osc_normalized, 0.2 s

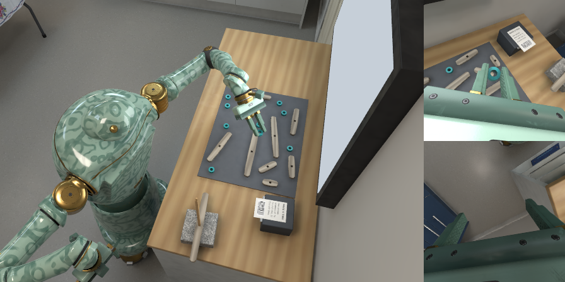R 338 -366 121, 0 0 -100, 9 100 0, 110. L 565 300 217, 68 -34 -65, -45 -89 -1, 22. Base. Camera 770 -401 1239, -28 47 -84, 87 49 -1

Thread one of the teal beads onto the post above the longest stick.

[0.000, 0.000, 0.000, 0.000, 0.000, 0.000, -1.00, -0.041, -0.294, 0.114, -0.014, 0.004, -0.181, 1.00, 0.000, 0.000, 0.000]
